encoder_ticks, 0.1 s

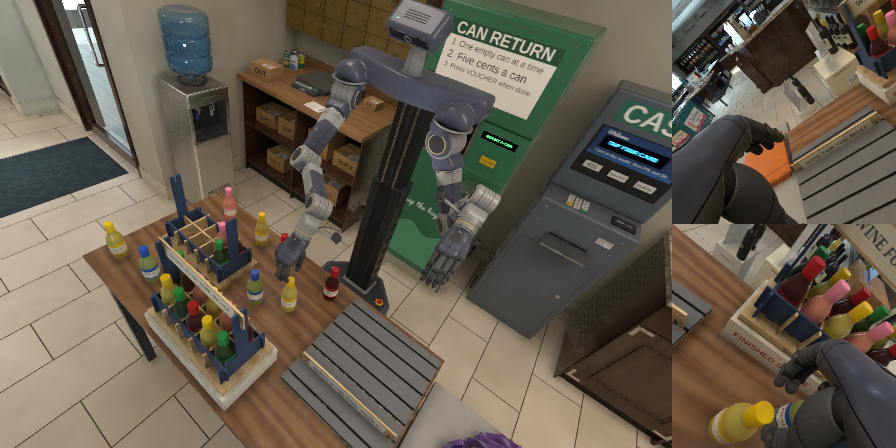R joints -10 52 -49 54 8 -69 52, 615 62 174, 0 0 -100, 100 1 0, 39, tips 15 20 125, 23 74 126, 7 74 125, -10 40 66, -21 39 60. L joints 80 31 -37 118 46 -91 -14, 424 411 347, 24 1 -97, -97 -4 -24, 96, tips 15 12 123, 21 -106 124, 4 -106 125, -13 -107 122, -28 -104 102. Torso joints 786. Base. Camera 1110 487 1013, -63 -38 -67, -63 76 15
1933,2638,1492,2663,2140,1266,2636,39,15,20,125,23,74,126,7,74,125,-10,40,66,-21,39,60,2961,2406,1628,3388,2575,1012,1888,96,15,12,123,21,-106,124,4,-106,125,-13,-107,122,-28,-104,102,786,0,0,2048

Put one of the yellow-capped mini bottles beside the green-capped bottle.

1928,2622,1490,2646,2125,1294,2654,39,15,20,125,23,73,126,7,74,125,-10,40,65,-21,39,60,2961,2406,1628,3387,2575,1012,1888,96,15,12,123,21,-106,124,4,-106,125,-13,-107,122,-28,-104,102,786,0,0,2048
